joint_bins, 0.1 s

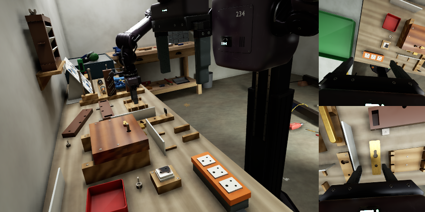R joints 118 67 -132 107 -71 5 -42, 431 -360 96, 0 1 -100, -20 -98 -1, 60. L joints 141 24 -141 75 -81 49 124, 555 264 355, 0 0 -100, 0 -100 0, 110. Torso joints 741. Base. Camera 774 592 445, -42 -83 -37, -87 48 -11

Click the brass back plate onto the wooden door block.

118 131 132 125 131 124 124 139 128 128 128 128 128 128 128 255 128 128 128 128
